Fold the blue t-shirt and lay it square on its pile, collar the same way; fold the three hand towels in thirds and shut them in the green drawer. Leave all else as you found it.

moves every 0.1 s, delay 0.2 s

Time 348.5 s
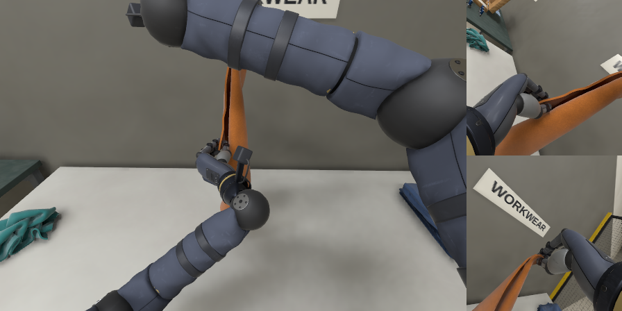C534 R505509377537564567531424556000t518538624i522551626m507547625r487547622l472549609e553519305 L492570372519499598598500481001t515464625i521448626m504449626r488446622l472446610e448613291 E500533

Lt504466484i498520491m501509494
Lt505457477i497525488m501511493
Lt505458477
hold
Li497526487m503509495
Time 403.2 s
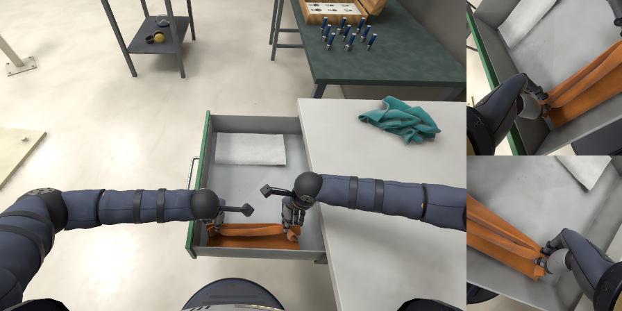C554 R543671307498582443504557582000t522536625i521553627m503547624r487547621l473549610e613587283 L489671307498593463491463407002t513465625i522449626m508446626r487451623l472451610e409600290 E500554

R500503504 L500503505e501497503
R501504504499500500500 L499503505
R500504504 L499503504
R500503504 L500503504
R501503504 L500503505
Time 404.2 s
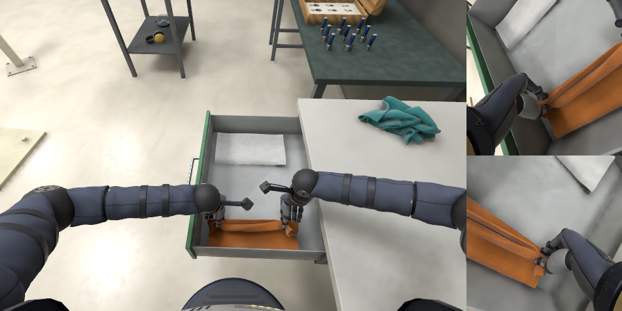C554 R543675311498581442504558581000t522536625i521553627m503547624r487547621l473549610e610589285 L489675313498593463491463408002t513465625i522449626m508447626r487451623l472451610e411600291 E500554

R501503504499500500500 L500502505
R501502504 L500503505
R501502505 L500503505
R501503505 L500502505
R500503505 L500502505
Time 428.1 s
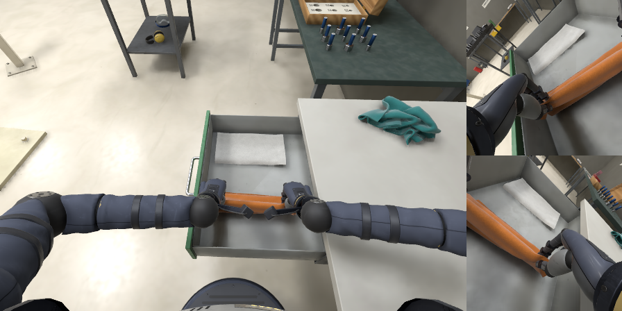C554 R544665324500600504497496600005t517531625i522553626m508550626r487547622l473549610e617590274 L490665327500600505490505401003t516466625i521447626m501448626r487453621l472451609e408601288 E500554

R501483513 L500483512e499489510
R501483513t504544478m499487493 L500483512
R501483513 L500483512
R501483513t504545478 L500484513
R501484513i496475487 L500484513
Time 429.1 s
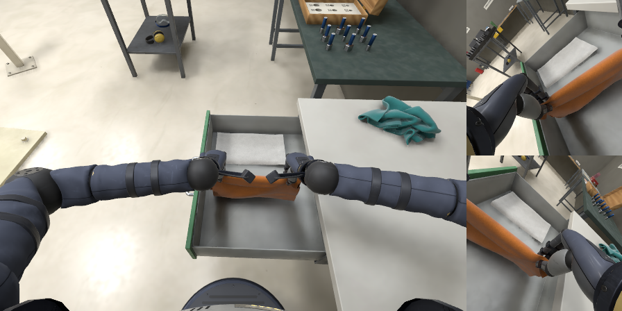C554 R544647339500600504497496600005t516531625i522552626m503549626r487547622l473549610e618582280 L490647340500600505490505401003t516466625i521447626m501448626r487453621l472451609e408592296 E500554

R501493507 L500493507
L500497503
hold
hold
hold
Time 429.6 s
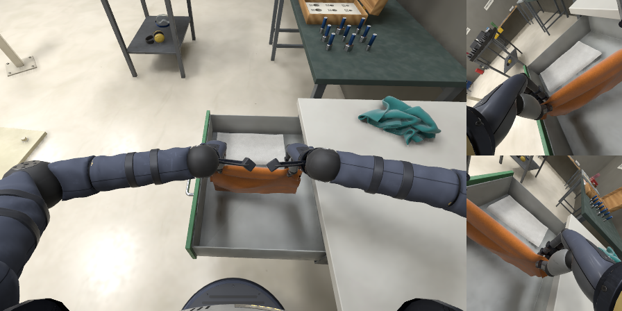C554 R544642342500600504497496600005t516531625i522552626m503549626r487547622l473549610e618579283 L490642345500600505490505401003t516466625i521447626m501448626r487453621l472451609e409589298 E500554

hold
hold
hold
hold
hold
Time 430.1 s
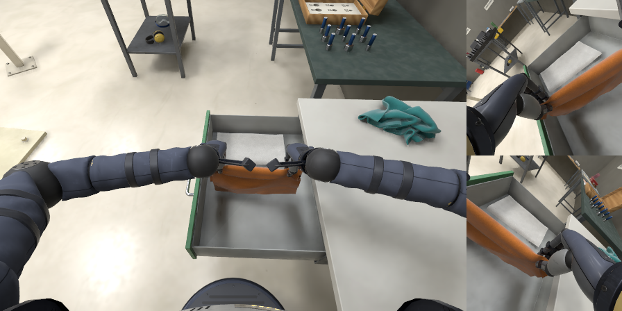C554 R544642343500600504497496600005t516531625i522552626m503549626r487547622l473549610e618579283 L490642345500600505490505401003t516466625i521447626m501448626r487453621l472451609e409589298 E500554

hold
hold
hold
hold
hold
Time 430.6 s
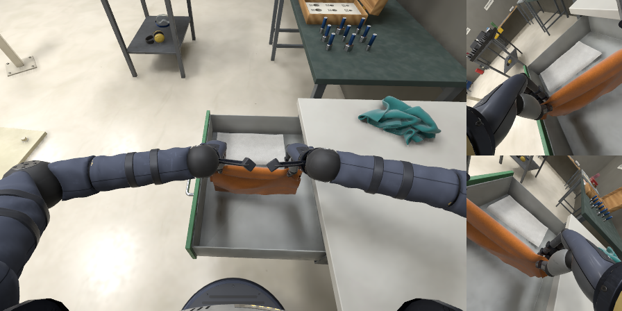C554 R544642343500600504497496600005t516531625i522552626m503549626r487547622l473549610e618579283 L490642345500600505490505401003t516466625i521447626m501448626r487453621l472451609e409589298 E500554

hold
R501505500 L500505500
R501511500 L500511500499501500500
R501516499 L500516499e501503499
R501519499 L499519499e502504498
R500520498 L499520499
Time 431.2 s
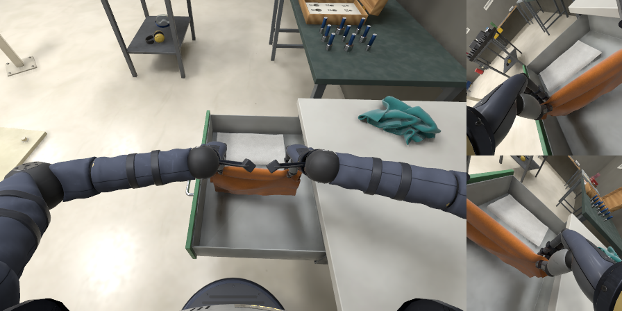C554 R545645343500600504497496600005t516531625i522552626m503549626r487547622l473549610e618580283 L491644345500600504489504401003t516466625i521447626m501448626r487453621l472451609e409590298 E500554

R500519498 L500520498499500500500
R501518496499500500500 L500519496
R501517495 L499517495499500500500
R500517492499500500500 L499516492499500500500
R500516488499500500500e499504497 L499516488498500500500
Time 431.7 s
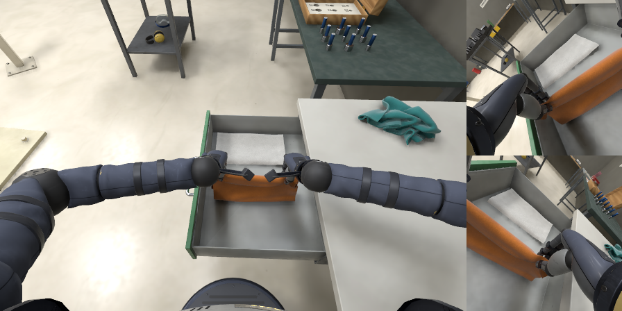C554 R545654342500600503497497600005t516531625i522552626m503549626r487547622l473549610e616585281 L491655344500600503489503401003t517466625i521447626m501448626r487453621l472451609e410593296 E500554

R500516485498500500500 L499515486
R500515484 L498515485499499500500
R500515485498500500500 L498514484498500500500
R500514485498500500500 L499514484497500500500e499504496
R500514485498500500500 L499514486
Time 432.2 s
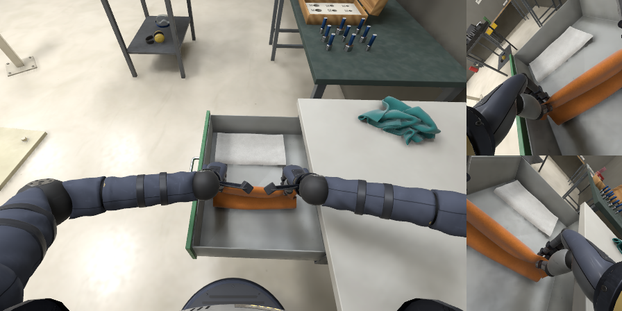C554 R544663335500600501497499600005t516531625i522552626m503549626r487547622l473549610e615588279 L490663338500600501489501401003t516466625i521447626m501448626r487453621l472451609e410597293 E500554

R500514485497500500500 L499513486498500501500
R500513485497500500500 L498513484497500501500
R500513484497500500500 L498513484497500500500
R500513483 L498512484497500500500
R500512484498500500500 L499512484497500500500
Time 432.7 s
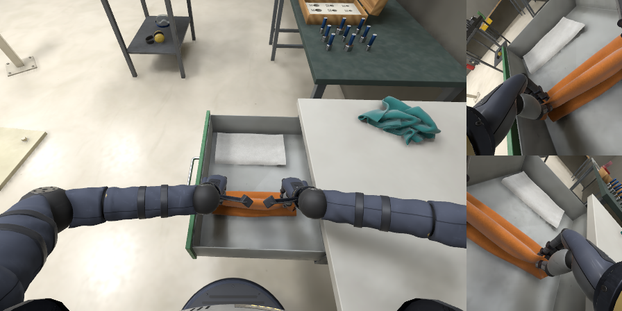C554 R544670328500600497497503600005t516531625i522552626m503549626r487547622l473549610e615591276 L490670329499600496489496401003t517466625i521448626m501448626r487453621l472451609e410600290 E500554

R500511483497500500500 L499511484497500500500
R500511483496500500500e500502499 L498511483497500500500
R500511483496500499500 L498511483497500500500e499504496
R500510483497500500500 L498511483497500500500e500503497
R500510482496500500500 L499509482496500501500
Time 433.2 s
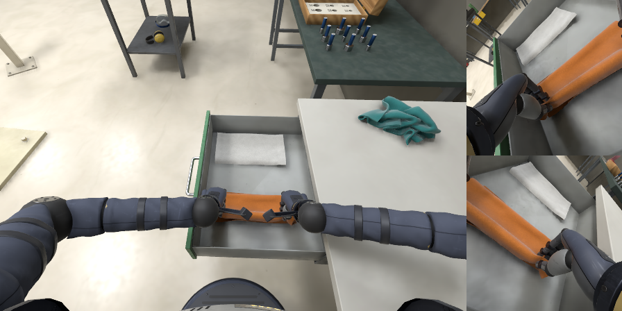C554 R544676319499600492497508600005t516531625i522552626m503548626r487547622l473549610e615593274 L490676321500600491489491401003t517467625i521448626m501449626r487453621l472451609e410603286 E500554

R500509481496500500500 L499508481496500501500
R500507481497499500500 L498508481496500500500
R500506481497499500500 L498507482497500500500m504513494
R500505485497500500500 L498505485497500500500
R500504489 L499504489
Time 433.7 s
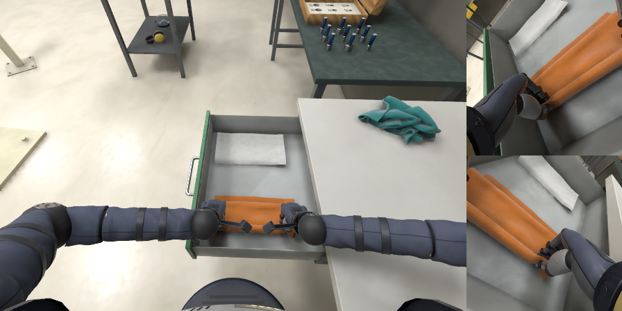C554 R543680309499599486497514599005t516530625i522552626m503548626r487547622l473549610e616595271 L489680311499599485489485402003t517467625i521448626m501449626r487453621l472451609e409605284 E500554

L499502494
R501502497499500499500
hold
hold
hold
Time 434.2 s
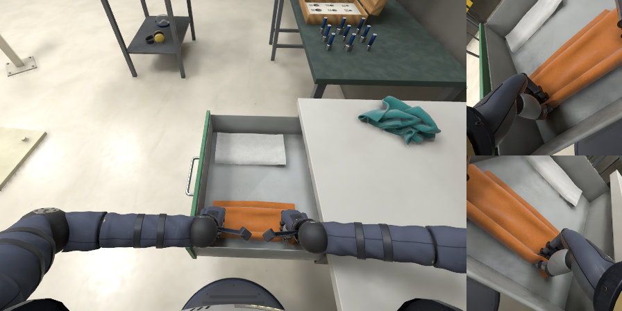C554 R543682305499599483497517599005t516530626i522551626m503548626r487547622l473549610e616596270 L489681307500599483488483402003t517467625i521448626m501449626r487453621l472451609e409606282 E500554

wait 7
R501497500499500500500t504543481i497477489m502490494r500502500l499501500 L499500500499499501500t503460481i497523489m504511494r500499501l500498500
R500494500t501526491i498492496m501502498r500508500l498507501 L499497500t501477491i499507497m502501497r500491501l499494500
R500490501t499503498i499510500m500515501r499517501l498521501 L500493501t498500498i500490499m501487499r500484501l499484501
R501487501t499492499i500517499m501519501r499522501l500522500 L500489502t497510499i499483499m499487499r500482500l499482501
R501486502t500491499i500515498m502518499r501515500l501515499 L500486502t497512499i499483498m500485499l501484500e498494506
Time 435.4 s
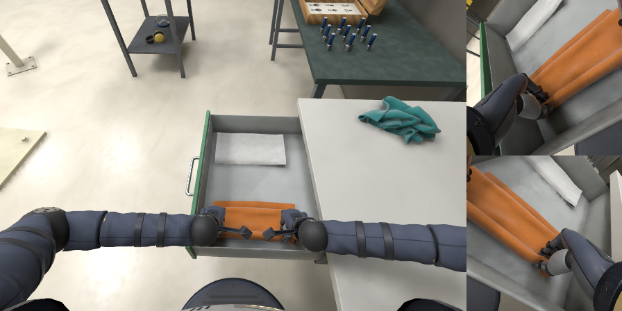C554 R543680305499598483497517598007t516531626i521554627m502551626r487552622l471553610e616595270 L489680307499598482489482402005t518467625i522446627m505446626r487448622l472447609e409606282 E500554

R500487502t500491499i500512497r501508499l502506498 L500486502t498512500i499487499m500489500r500491499e498493506
R499488503t500497499i500504499m501504499 L500488502t500504500i500496500m500495500l501495499
R500490504t499500500i500499501 L500490504t500499500i500501500
R501493506500500499500t500501500m499498500 L501492506500499501500
R501494508 L501494508501499501500i500502500
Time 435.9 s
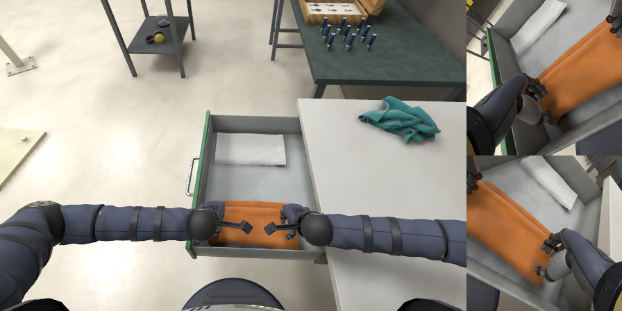C554 R543673306500598482497517598035t515522624i521573624m505571625r487570622l473572609e618592271 L489673308499598482489482402035t515479624i521428625m504429625r487430621l473428609e408604285 E500554

R502495510501501499500t500501500i500499500e500495507 L500495510501500501500
R504496511 L499496512501500501500
R505497513500500498500 L500496513501499501500
R505497514500500498500 L500497514
R504498512 L500499512500500502500
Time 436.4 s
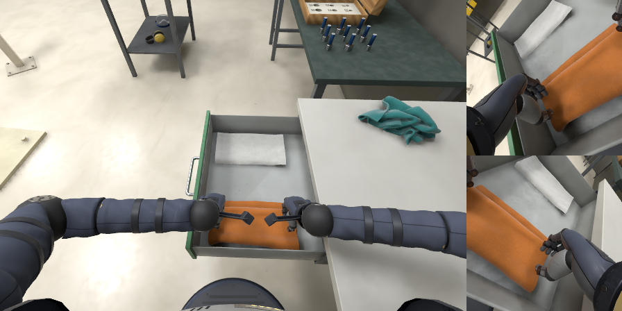C554 R545670311501599483498517599031t515524624i521570626m504570625r487570622l473572609e618590273 L489670314497599483491483402031t515476624i521430625m504430625r487430621l472427609e408602287 E500554

R503499509 L500499509
hold
L499500501
hold
hold
